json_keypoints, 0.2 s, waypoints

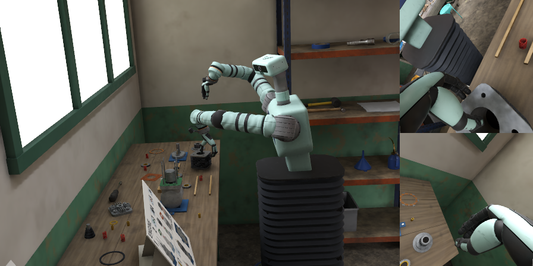R 445 -404 332, 8 -3 -100, 50 -87 6, 6, tips 13 30 104, 18 49 106, 4 49 105. L 444 -129 81, 30 -10 -95, 89 -32 31, 43, tips 13 -11 105, 18 -67 105, 4 -67 105. Base. Camera 301 2204 886, 7 -96 -28, -100 -5 -7
{"right": {"points": [434.6, -400.5, 451.5, 438.2, -392.1, 331.2, 451.3, -415.0, 332.8], "thumb": [12.7, 30.0, 104.1], "index": [17.8, 48.9, 105.8], "middle": [3.9, 49.2, 105.3]}, "left": {"points": [408.2, -117.2, 194.7, 471.8, -139.5, 90.5, 415.8, -119.1, 70.9], "thumb": [12.7, -11.4, 104.5], "index": [18.2, -66.7, 105.5], "middle": [3.7, -66.9, 105.4]}, "base": [0.0, 0.0, 0.000]}

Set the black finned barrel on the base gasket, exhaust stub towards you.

{"right": {"points": [434.8, -400.4, 451.5, 438.1, -391.9, 331.1, 451.5, -415.1, 332.8], "thumb": [12.7, 30.1, 104.1], "middle": [3.9, 49.0, 105.2]}, "left": {"points": [407.9, -117.1, 184.6, 471.5, -139.4, 80.6, 415.6, -119.1, 60.9], "thumb": [12.7, -11.2, 104.5], "middle": [3.6, -67.5, 105.1]}, "base": [0.0, -0.1, 0.000]}
